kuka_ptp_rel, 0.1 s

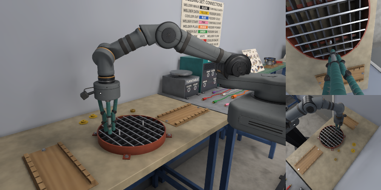R joints -19 -34 59 57 -21 75 92, 502 444 73, 0 0 -100, -86 -50 0, 20. Torso joints 793. Base. Camera -124 810 440, 72 -63 -30, -66 -75 -1

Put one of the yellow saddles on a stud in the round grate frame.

PTP_REL {A1 3.49, A2 -3.00, A3 -2.73, A4 5.09, A5 0.90, A6 -2.86, A7 0.49}
GRIP(20.5)
